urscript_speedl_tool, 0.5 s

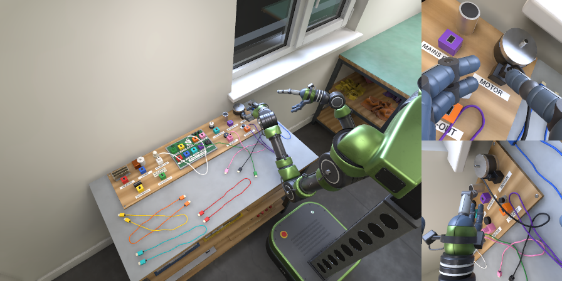R 388 971 1000, -70 62 36, 63 77 -10, 126, tips 0 -75 145, 12 74 146, -12 74 146. L 185 1073 1016, -50 67 55, 51 -28 81, 24, tips 0 22 146, 12 -20 147, -12 -20 147. Base. Camera 1995, -1 79 61, 100 2 0

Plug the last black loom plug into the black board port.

speedl(in_tool([-0.001, 0.000, 0.000, 0.00, 0.00, 0.00]), a=5) # right
rq_move(0) # right
set_thumb([0.000, 0.000, 0.000]) # right
set_index([0.000, 0.000, 0.000]) # right
set_middle([0.000, 0.000, 0.000]) # right
speedl(in_tool([0.011, -0.122, -0.080, -0.16, 0.60, -0.11]), a=5) # left
rq_move(206) # left
set_thumb([0.000, 0.000, 0.000]) # left
set_index([0.000, 0.000, 0.000]) # left
set_middle([0.000, 0.000, 0.000]) # left
set_base([0.000, 0.000, 0.000])
